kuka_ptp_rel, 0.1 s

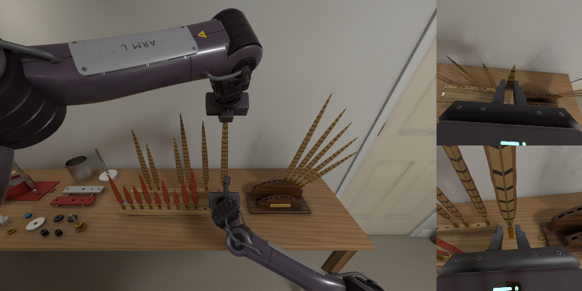R joints 36 20 -66 96 35 -64 -145, 630 -24 118, 87 0 -50, 0 -100 0, 26. L joints 131 4 -103 71 -76 0 158, 641 -24 449, 71 0 -71, 0 -100 0, 16. Torso joints 697. Base. Head 0 31. Camera 146 -1 650, 85 0 -53, 0 -100 0

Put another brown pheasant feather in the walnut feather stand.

R: PTP_REL {A1 0.04, A2 -0.09, A3 0.05, A4 -0.13, A5 -0.11, A6 0.03, A7 0.06}
L: GRIP(12.2)
